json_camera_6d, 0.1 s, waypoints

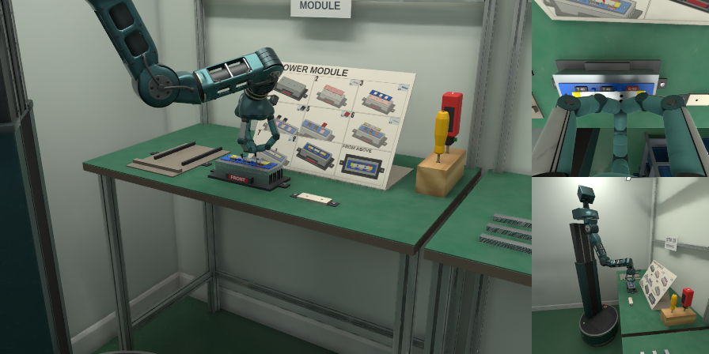R -27 -65 1414, 1 94 34, 45 30 -84, 3, tips 0 -9 136, 9 5 136, -9 5 137. Base. Camera 1303, -1 -94 -34
{"arm": {"position": [-0.027, -0.065, 1.414], "rotation": [0.895, -0.161, 0.416, 0.446, 0.301, -0.843], "gripper": 0.003, "thumb": [0.000, -0.009, 0.136], "index": [0.009, 0.005, 0.136], "middle": [-0.009, 0.005, 0.137]}, "base": [0.000, 0.000, 0.000]}

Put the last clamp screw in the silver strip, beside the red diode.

{"arm": {"position": [-0.029, -0.063, 1.417], "rotation": [0.897, -0.160, 0.412, 0.442, 0.306, -0.843], "gripper": 0.000, "thumb": [0.000, -0.006, 0.135], "index": [0.006, 0.003, 0.133], "middle": [-0.005, 0.003, 0.134]}, "base": [0.001, 0.000, 0.000]}
